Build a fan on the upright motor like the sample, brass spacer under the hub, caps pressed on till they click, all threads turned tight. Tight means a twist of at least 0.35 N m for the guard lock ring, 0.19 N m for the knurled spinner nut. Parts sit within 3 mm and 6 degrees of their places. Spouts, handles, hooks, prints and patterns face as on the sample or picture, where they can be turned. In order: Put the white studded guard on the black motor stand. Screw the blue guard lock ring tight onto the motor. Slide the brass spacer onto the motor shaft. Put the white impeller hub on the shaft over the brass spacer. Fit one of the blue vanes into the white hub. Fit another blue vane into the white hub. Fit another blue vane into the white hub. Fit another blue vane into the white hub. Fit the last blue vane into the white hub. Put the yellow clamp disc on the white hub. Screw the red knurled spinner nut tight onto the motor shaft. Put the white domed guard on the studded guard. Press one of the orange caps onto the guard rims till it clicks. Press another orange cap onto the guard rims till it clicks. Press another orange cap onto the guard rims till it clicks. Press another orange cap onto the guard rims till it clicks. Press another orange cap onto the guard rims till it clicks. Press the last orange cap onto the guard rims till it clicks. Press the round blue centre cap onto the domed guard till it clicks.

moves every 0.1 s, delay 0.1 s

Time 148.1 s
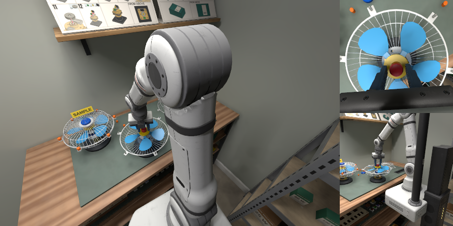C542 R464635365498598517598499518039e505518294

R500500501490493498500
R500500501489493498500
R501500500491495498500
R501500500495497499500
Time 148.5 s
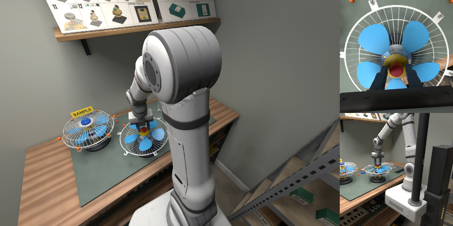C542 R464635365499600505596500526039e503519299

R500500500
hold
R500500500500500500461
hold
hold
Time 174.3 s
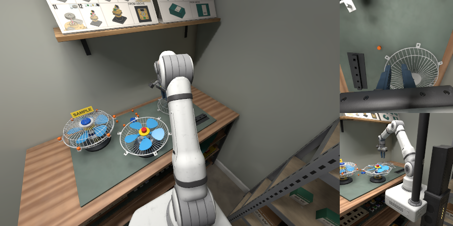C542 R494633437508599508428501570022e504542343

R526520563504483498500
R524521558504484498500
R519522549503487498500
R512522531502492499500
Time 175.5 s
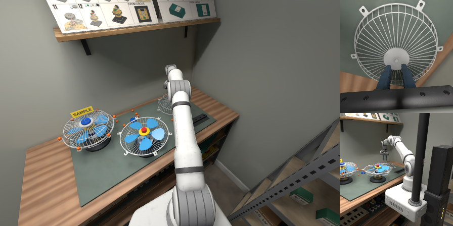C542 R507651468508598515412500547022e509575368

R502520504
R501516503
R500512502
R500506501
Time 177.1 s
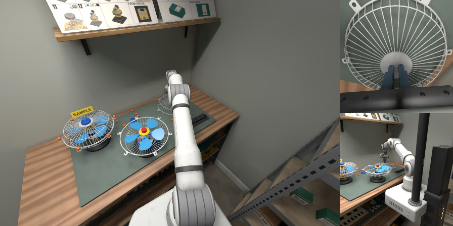C542 R508660470508598515412500547010e509582370

R496469490501498500500
R491461477500497500500
R485455463500495500500
R481455453500494500500
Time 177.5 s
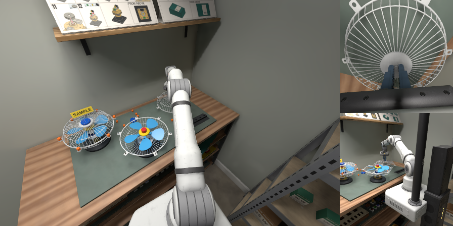C542 R506649465508598516411500545010e508571365

R479456448500494500500
R478456447499494500500
R478457447499493500500
R478457447499493500500
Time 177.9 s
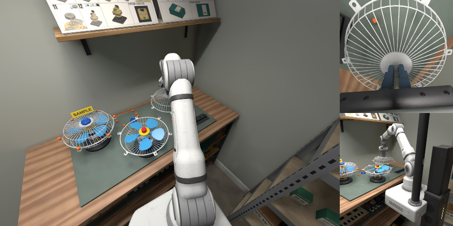C542 R497630445507598517407500536010e506545347

R478459446499493500500
R477463445500493500500
R475475441500492500500
R474487437499492500500
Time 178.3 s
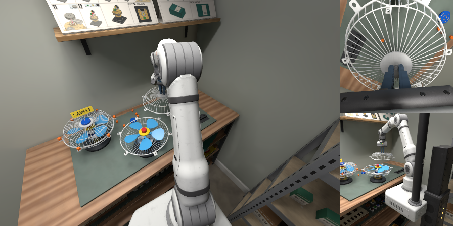C542 R487613422505598517404500526010e505529324

R473499436499492500500
R473506436499492500500
R473508435499492500500
R473509436499492500500
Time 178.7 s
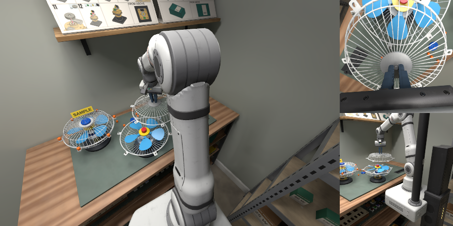C542 R476612395503598518401501514010e506520303

R475510441499492500500
R479512449499493500500
R486514467
R493516485500498501500
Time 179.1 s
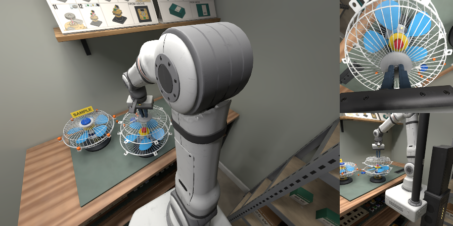C542 R466616370502598518400501503010e509517289

R497511496
R499504499
hold
hold
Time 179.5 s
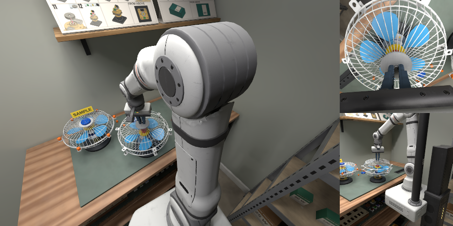C542 R464621366500598518400500501010e509517288

hold
hold
R501502500
R501505500
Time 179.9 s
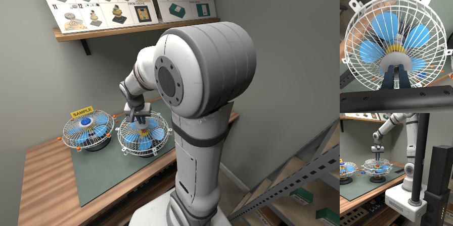C542 R464621366500598518400500501010e509517288

R500507500
R500507500500499500500
R500509500
R501510500
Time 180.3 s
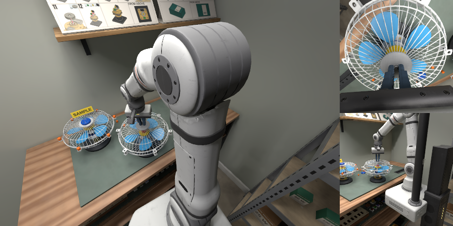C542 R464624366500598518400500501010e508517289

R500510500
R500509499
R500506499
hold
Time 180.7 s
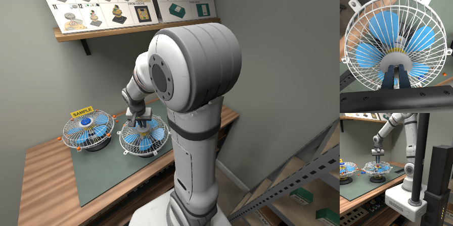C542 R464629366500598518400500501010e506518292

R500500500
hold
R500501500500500500511
hold
hold
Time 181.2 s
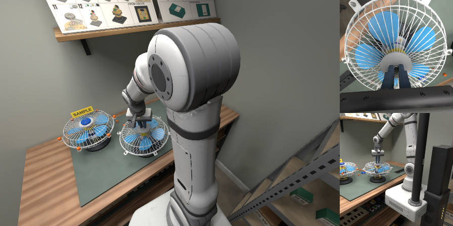C542 R464629366500598518400500501010e506518292

hold
hold
hold
R500493500
R499486502500500500510
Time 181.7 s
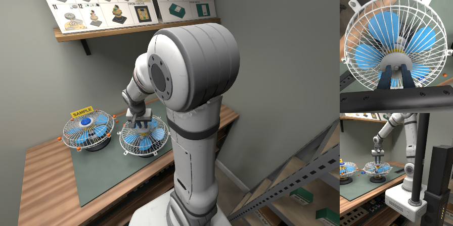C542 R464629366500598518400500501021e506518292

R496481511499500500500
R491482524498501500500
R484489540497501499500
R478496552496501500500
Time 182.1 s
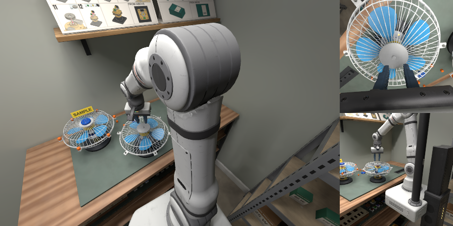C542 R462622371500599517400500501031e506518293

R476502558495501500500
R477508558496501500500
R478518554496501500500
R480528550497501501500
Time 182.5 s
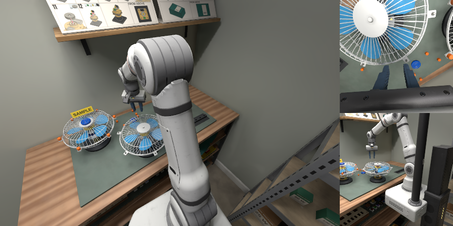C542 R453623394501600510400501503031e494526314

R481537547497501501500
R482541544497501500500
R482543543497501500500
R483543541498500501500
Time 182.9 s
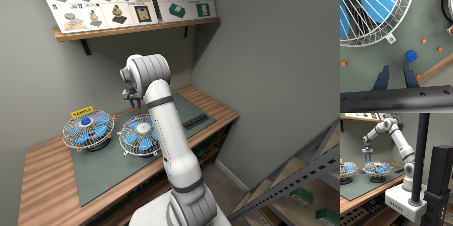C542 R445637414501600504400501504031e484542336

R486541535498500501500
R489537527
R493530516
R497521506
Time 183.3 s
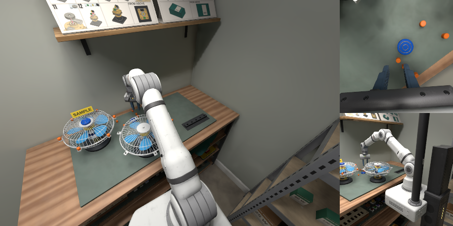C542 R439654429501600500400501504031e478563352

R500510500
R501503499500500500500
hold
hold
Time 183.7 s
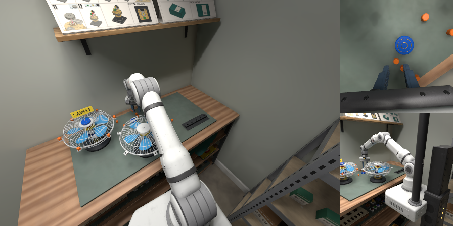C542 R438660431500600500400500504031e477567354

R500507499
R500515500500501500500
R500521500
R500521500
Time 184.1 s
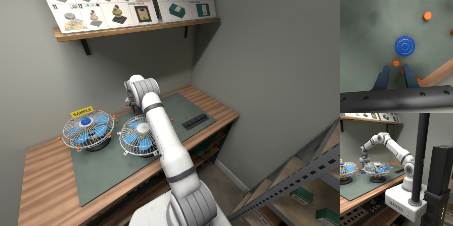C542 R438665431500600500400500505031e476568355

R500517499
R500512500
R500506500
hold
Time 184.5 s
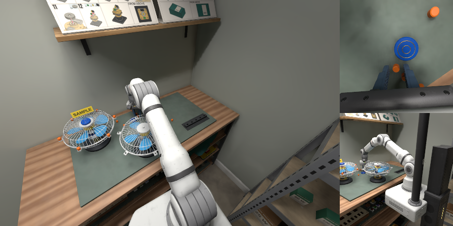C542 R438671431500600500400500505031e475572356

hold
R500500500500500500470
hold
hold
hold
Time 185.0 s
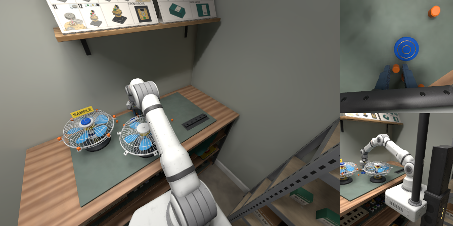C542 R438672431500600500400500505022e475572356

hold
hold
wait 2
R500488499
R502476498500501500500
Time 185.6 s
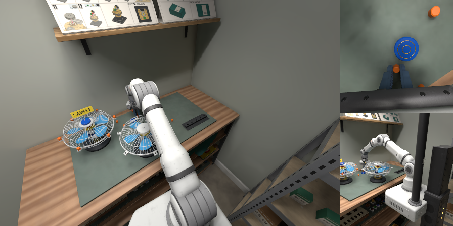C542 R438672431500600500400500505014e475572356

R512464493500506500500
R524457488500512500500
R536454482500518500500
R543454476500522500500
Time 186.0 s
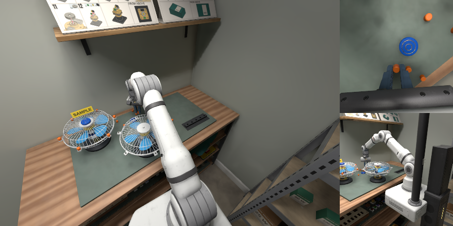C542 R443658428500600500401500514014e480561351

R545455474499523500500
R546455474499524500500
R547456475499524499500
R547458473499525499500
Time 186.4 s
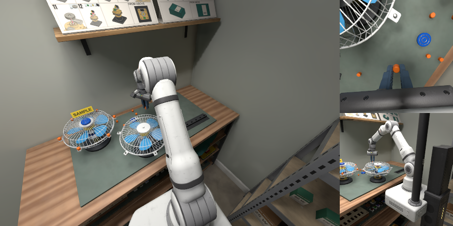C542 R461639418500600500411500546014e492542339

R545465466499527500500
R543474457499529500500
R538489448499530499500
R533502442499531499500
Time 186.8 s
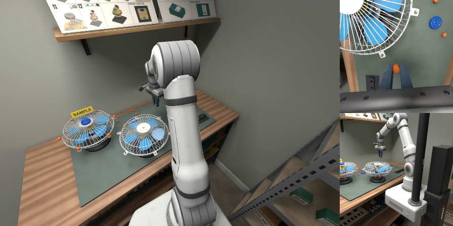C542 R481624404499600500436500577014e504528322

R530509440500531500500
R529510440500531500500
R526511444499528500500
R522513453499524500500
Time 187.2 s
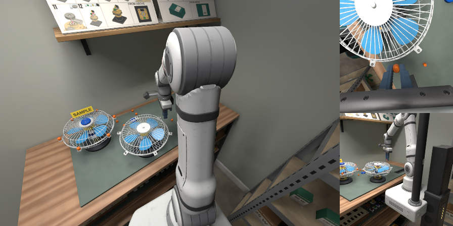C542 R494626379499600500477500597014e511519301

R514516471499515499500
R506516487499507499500
R501511497
hold
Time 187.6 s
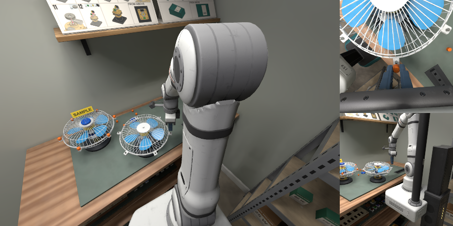C542 R500632365500600499501501600014e514517293

R501500499
hold
R500501500
R500505500
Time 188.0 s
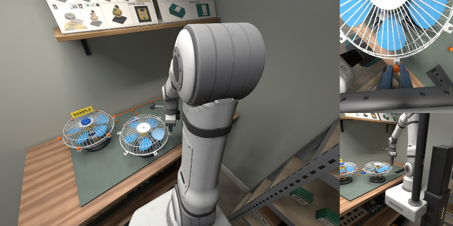C542 R501633365500600499501501600014e514517293

R501510500
R501513501
R500513500
R500511500
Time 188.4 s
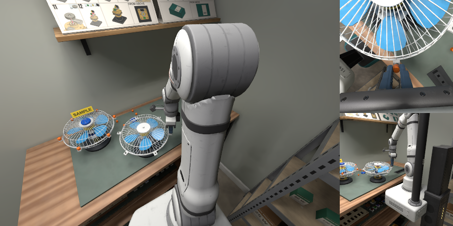C542 R501637365500600499501501600014e513518296

R500509500
R500508500
R500509500
R500510500500500500500
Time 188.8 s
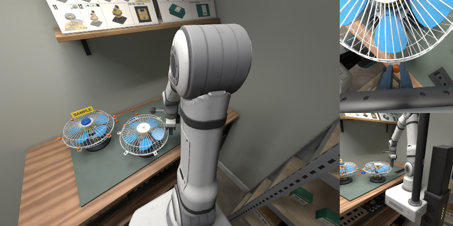C542 R501640365500600500501500600014e513518298

hold
hold
R500504500
R500499500
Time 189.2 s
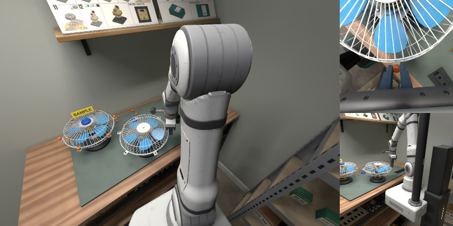C542 R501640365500600500501500600014e513518298

R500498500
hold
hold
R500500500
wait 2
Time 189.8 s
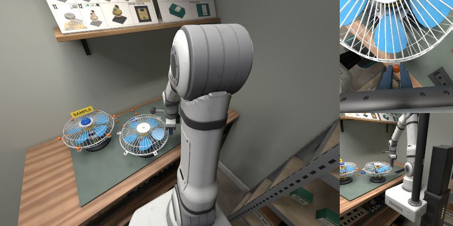C542 R501640365500600500501500600014e513518297

hold
R500500500500500500510
R500500500500500500509
hold
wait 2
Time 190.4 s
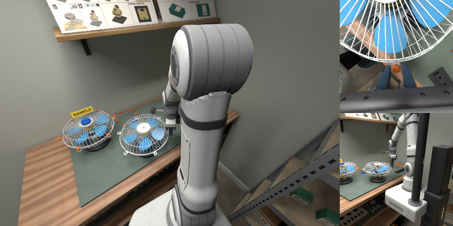C542 R501640365500600500501500600023e513518297

hold
R500491500
R500483502500499500507
R501478515500496500500
R502480532500493500500
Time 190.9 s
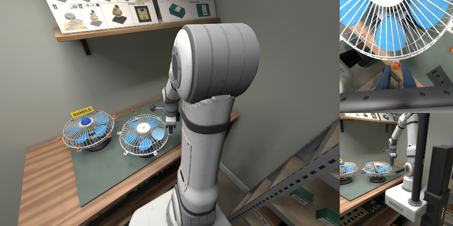C542 R501635366500600500500500600024e513518295

R503489551500489500500
R503500562500486500500
R503514566500485500500
R503525563501485500500
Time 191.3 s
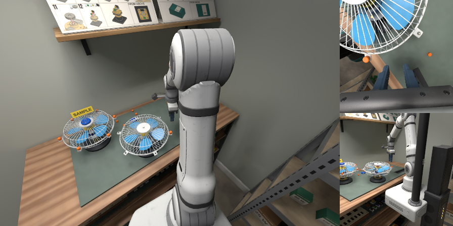C542 R502632388500600499482501598030e512521308

R503535558501486500500
R503541554501488500500
R503543547501489500500
R502540537501491500500
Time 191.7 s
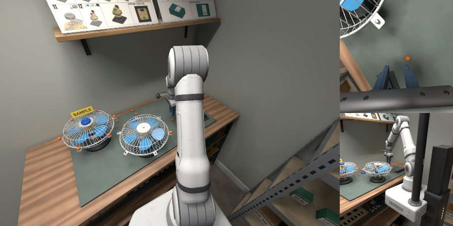C542 R503647412500600499464501593030e511534333

R501533522501495500500
R500524509
R500513501
hold
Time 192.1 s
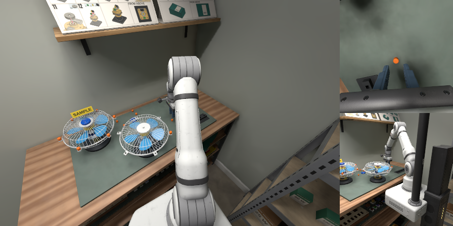C542 R504660420500600499458500591030e510544346

hold
hold
R500507500
R500516500
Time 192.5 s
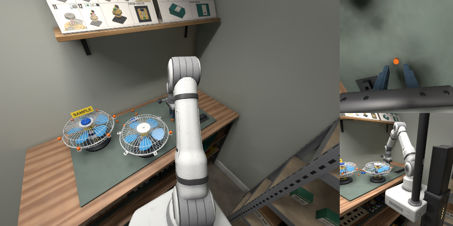C542 R504660420500600500458500591030e510545347

R500521500
R500521500
R500517499
R500512499
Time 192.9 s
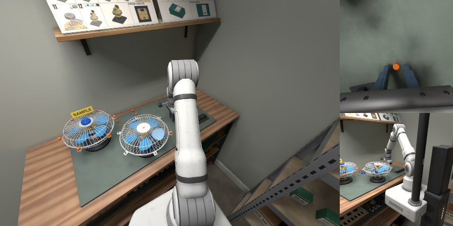C542 R504669420500600500458500591030e510548350

R500506500
hold
hold
R500499500500499500470
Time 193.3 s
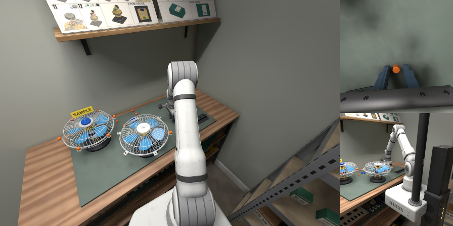C542 R504672420500600500458500591030e510550351

hold
hold
hold
hold
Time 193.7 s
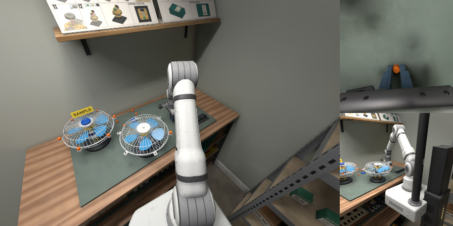C542 R504671420500600500457500590015e510550351

hold
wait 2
R500489500
R500476499
R496461494501497500500
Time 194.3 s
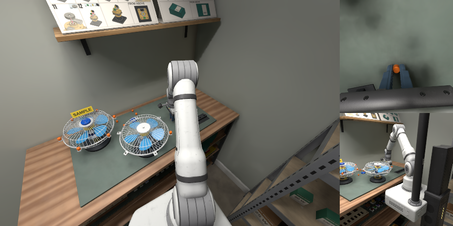C542 R504668420500600500457500590014e510549350

R491450488500492500500
R485442483500488499500
R481440479499485500500
R477442474499481500500
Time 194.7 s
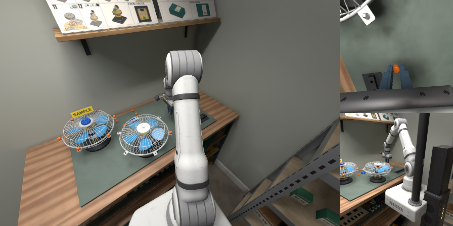C542 R499647415500600501446499584014e509538339

R473449469499478500500
R469469465499475500500
R469490464499474500500
R478507476500482500500
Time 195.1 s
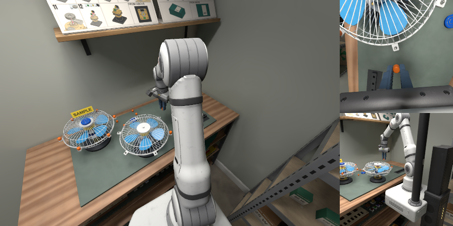C542 R487629401500600500421500561014e506528323

R490514489500492500500
R497512497
hold
hold
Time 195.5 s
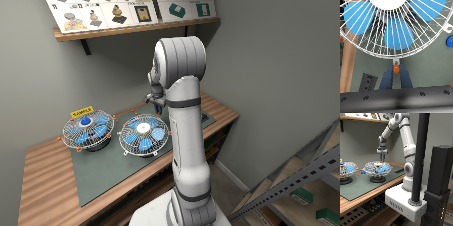C542 R483633396501600500414500551014e504526319

hold
hold
hold
R500505500
R500511501
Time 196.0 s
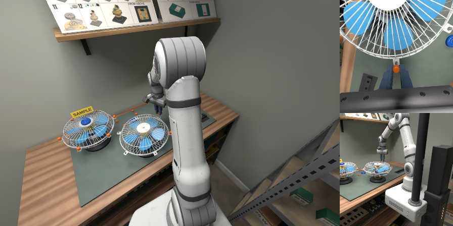C542 R483633396500600500414500551014e504526319

R500514501499499500500
R501514500
R501512500
R500511501
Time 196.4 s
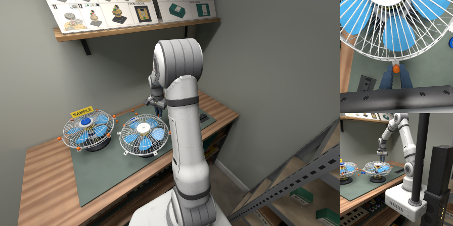C542 R483638397501600499413501550014e503528322

R500509501
R500511501
hold
hold
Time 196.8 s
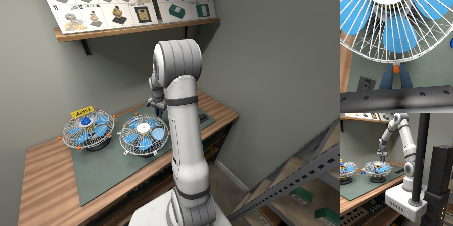C542 R483640397500600500413500550014e503528324

R500508501
R500504501
R500501501
R500498501
hold
